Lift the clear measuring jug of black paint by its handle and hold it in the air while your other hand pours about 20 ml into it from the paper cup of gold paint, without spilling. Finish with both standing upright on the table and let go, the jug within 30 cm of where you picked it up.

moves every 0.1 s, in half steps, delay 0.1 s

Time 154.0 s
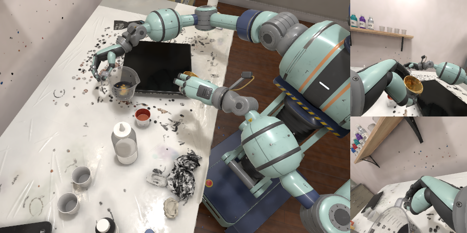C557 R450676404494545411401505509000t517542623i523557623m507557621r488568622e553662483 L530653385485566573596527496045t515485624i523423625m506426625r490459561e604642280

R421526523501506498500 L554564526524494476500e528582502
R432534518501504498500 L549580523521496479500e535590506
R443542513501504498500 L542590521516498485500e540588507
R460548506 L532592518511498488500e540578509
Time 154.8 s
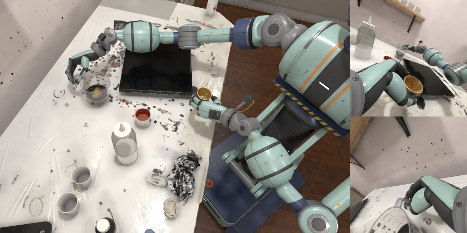C557 R424692410492545411401508513001t517542623i523557623m507557621r488568622e536667457 L546685393494549587600503505045t515485624i523423625m506426625r490459561e618676284

R502524501 L507548502
R504518501 L505538503
R506514500 L505530503
R509510502 L503522503
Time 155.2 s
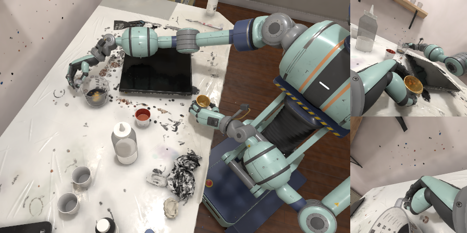C557 R423698410491545411401508513000t517542623i523557623m507557621r488568622e534668453 L547696393494549587600504505045t515485624i523423625m506426625r490459561e622682286

R507508502 L502514501
hold
hold
L502500501
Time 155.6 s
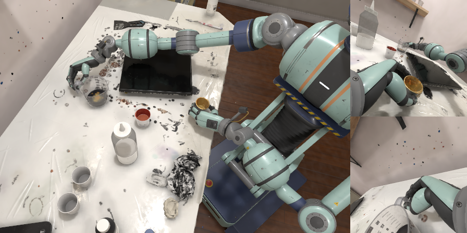C557 R422700410491545411401508514000t517542622i523557623m507557621r488568622e534668451 L547699393494549587600504505045t515485624i523423625m506426625r490459561e624684287

hold
hold
hold
hold
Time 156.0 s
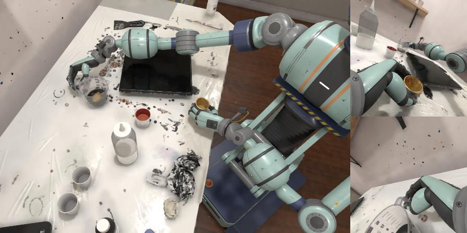C557 R422700410492545411401508514000t517542622i523557623m507557621r488568622e534668452 L547699393494549587600504505045t515485624i523423625m506426625r490459561e624684287

hold
hold
Rt502519491i499491496m499490495
Rt501507498i500497499m500497499 Lt500499500i500501500m500501500
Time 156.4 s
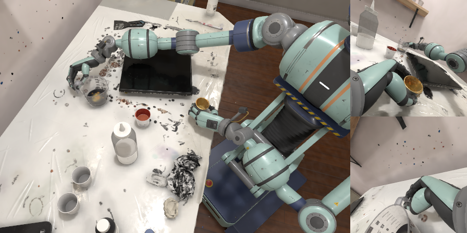C557 R422700410492545411401508514000t517542622i523557623m507557621r488568622e534668452 L547699393494549587600504505045t515485624i523423625m506426625r490459561e624684287

Rt500499500i500501500m500501500 Lt500501500i500499500m500499500
Rr500501500
Rr500502500 Lt500501500i500499500m500499500
Rt500500499i500501500m500501500 Lt500501500i500498500m500498500
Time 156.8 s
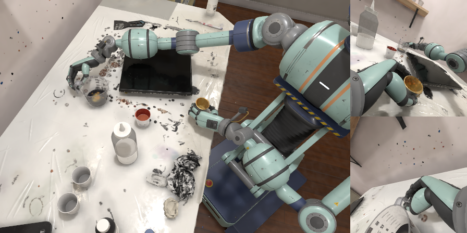C557 R422700410492545411401508514004t518540623i523559623m507558622r488568622e534668452 L547699393494549587600504505047t515486624i523422626m506425625r490459561e624684287

Rt500498500i500503500m500503500r500504500 Lt500503500i500497500m500497500
Rt499491500i500507501m500508501r500505500 Lt500506500i500493500m500492500r500500502
Rt498488501i499508501m499508502r500503500 Lt500509500i500491500m500489500r500501503
Ri498506502m498506503r500499500 Lt500511500i500490500m500487500r500501504
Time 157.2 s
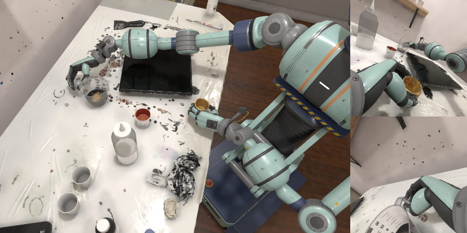C557 R422700410492545411401508514010t517537623i523562624m507562622r488572622e534668452 L547699393494549587600504505054t515489624i523419626m506421625r490459561e624684287

Rt499494501i498502501 Lt500510500i500491500m500489500
Rt499496501r500497500 Lt500506500
Rt499498501m499499501 Lt500502500r500500501
Rr500497500
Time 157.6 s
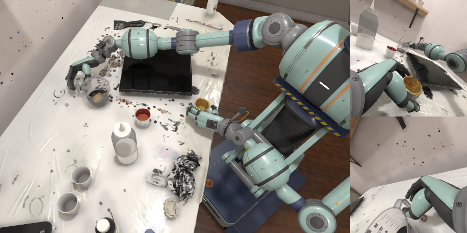C557 R422700410492545411401508514026t515527624i521568625m505568625r488571622e534668452 L547699393494549587600504505079t515501624i523407626m506407626r490460565e624684287

R509498502501500502500t500501500
R509498502499498502500t500501500
R507496502499494502500
R505496503499492504500
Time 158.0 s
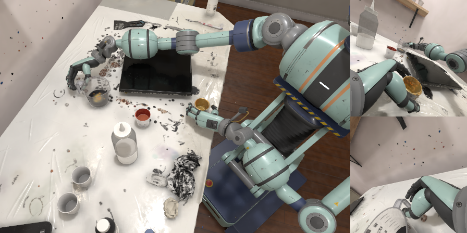C557 R423701410492545411401507513026t515526624i521567625m504567626r488568622e534668451 L547699393494549587600504505080t515501624i523406626m506406625r490460566e624684287

R506496500497490505500
R512496497497490503500
R515492495497492503500
Re484474475
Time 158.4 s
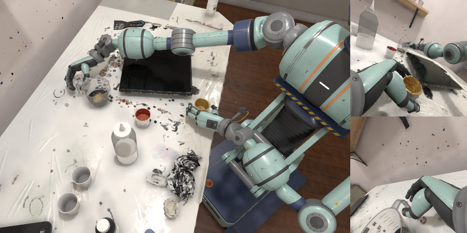C557 R422701410497543410400505505026t515526624i521567625m504567626r488568622e528661445 L547699393494549587600504505080t515501624i523406626m506406625r490460566e624684287

hold
hold
L503498503
hold
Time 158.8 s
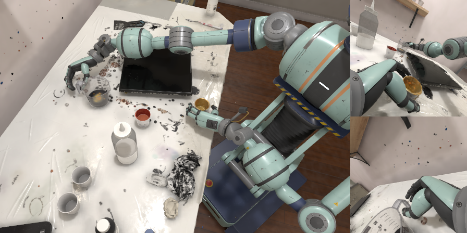C557 R422700410498543410400504503026t515526624i521567625m504567626r488568622e526659443 L547699393494549587600504505080t515501624i523406626m506406625r490460566e624684287

hold
hold
hold
R516492506502504499500 L503496497
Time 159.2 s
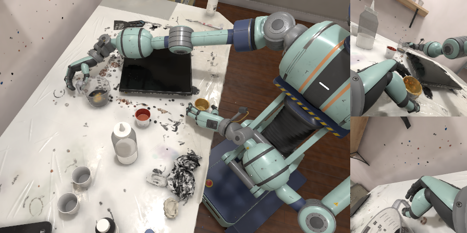C557 R422700410498543410400504504026t515526624i521567625m504567626r488568622e526658443 L547699393494549587600504505080t515501624i523406626m506406625r490460566e624684287

R520488511 L503492489
R523484520 L504486480
R519478530e504500501 L505480469
R521470542 L504470457
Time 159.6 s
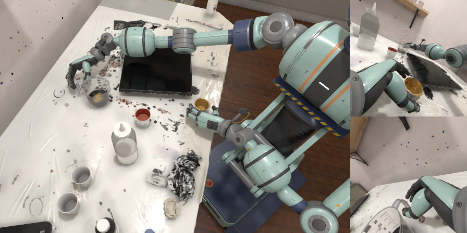C557 R423699413497544410400504505026t515526624i521567625m504567626r488568622e531664449 L547698391494549587600504505080t515501624i523406626m506406625r490460566e624682284

R524464545 L505460453
R522450548 L504448457e495436447
R521442544 L506440463e492432452
R517444535 L504446470e493440462
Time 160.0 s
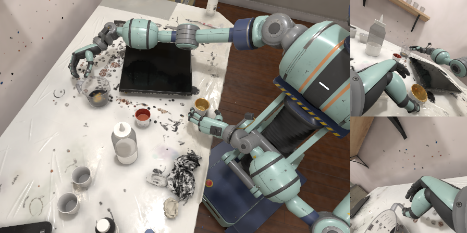C557 R426692422497544410400504505026t515526624i521567625m504567626r488568622e534665457 L547690381494549587600504505080t515501624i523406626m506406625r490460566e625674275

R513456523 L504456478e495450470
R511470516 L503468489
R509482510 L503480495
R507490504
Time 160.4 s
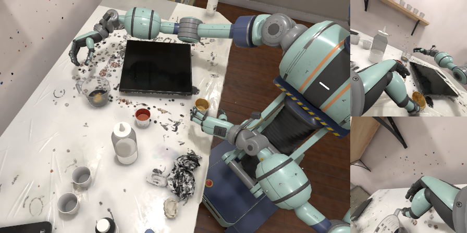C557 R427682428497544410400504506026t515526624i521567625m504567626r488568622e536662463 L548680375494549587600503505080t515501624i523406626m506406625r490460566e625665269

hold
hold
hold
hold
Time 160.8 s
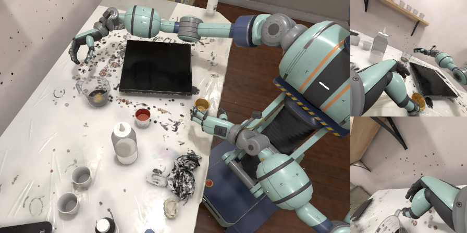C557 R427681428497544410400504505026t515526624i521567625m504567626r488568622e536661464 L548679375494549587600503505080t515501624i523406626m506406625r490460566e625664269

hold
hold
hold
hold
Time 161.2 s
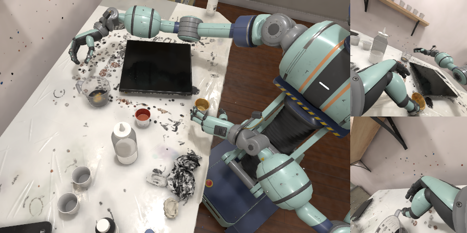C557 R427681428497544410400504505026t515526624i521567625m504567626r488568622e536661464 L548679375494549587600503505080t515501624i523406626m506406625r490460566e625664269

R508498500
hold
hold
hold
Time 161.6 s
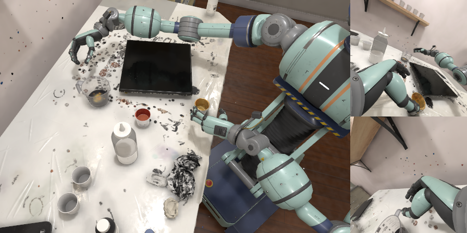C557 R428681428497544410400504505026t515526624i521567625m504567626r488568622e536662464 L548679375494549587600503505080t515501624i523406626m506406625r490460566e625664269

hold
hold
hold
hold
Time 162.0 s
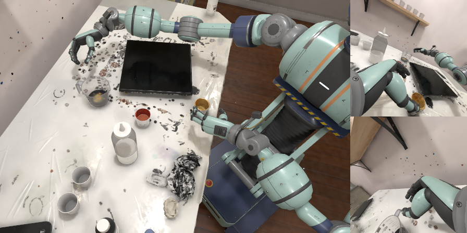C557 R428681428497544410400504505026t515526624i521567625m504567626r488568622e536662464 L548679375494549587600503505080t515501624i523406626m506406625r490460566e625664269

hold
hold
hold
hold
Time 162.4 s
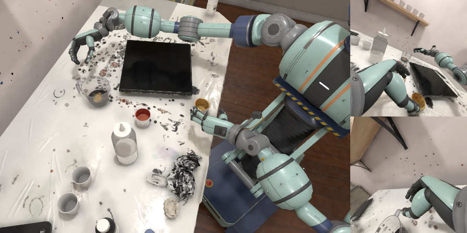C557 R428681428497544410400504505026t515526624i521567625m504567626r488568622e536662464 L548679375494549587600503505080t515501624i523406626m506406625r490460566e625664269

done
